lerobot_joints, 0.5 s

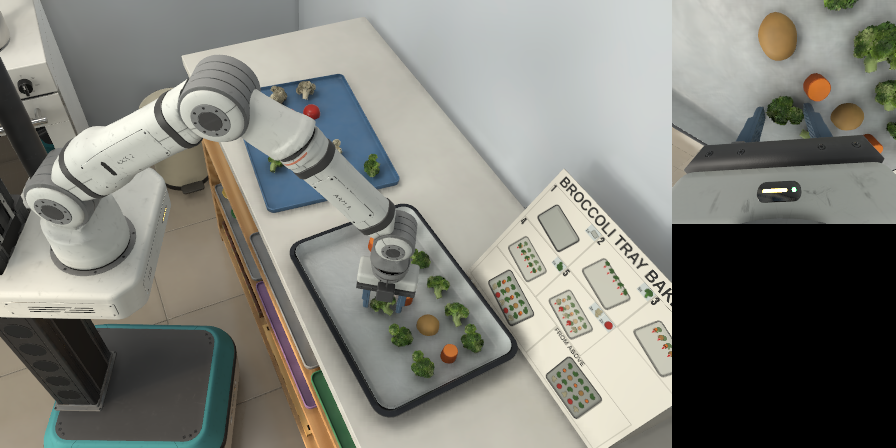R joints 9 46 92 0 42 -89, 644 -95 27, 0 0 -100, 98 -18 0, 56. Torso joints 534. Base. Camera 514 -705 1030, 3 63 -78, 100 0 4
{"j1.pos": 9.3, "j2.pos": 45.6, "j3.pos": 91.8, "j4.pos": 0.4, "j5.pos": 42.5, "j6.pos": -89.3, "grip.pos": 50, "t1.pos": 533.7, "forward.pos": 0.0, "left.pos": 0.0, "turn_left.pos": 0.0}

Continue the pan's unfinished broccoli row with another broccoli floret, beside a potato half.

{"j1.pos": 4.8, "j2.pos": 35.5, "j3.pos": 98.8, "j4.pos": 0.3, "j5.pos": 45.4, "j6.pos": -81.4, "grip.pos": 57, "t1.pos": 533.7, "forward.pos": -0.2, "left.pos": 0.0, "turn_left.pos": 0.0}
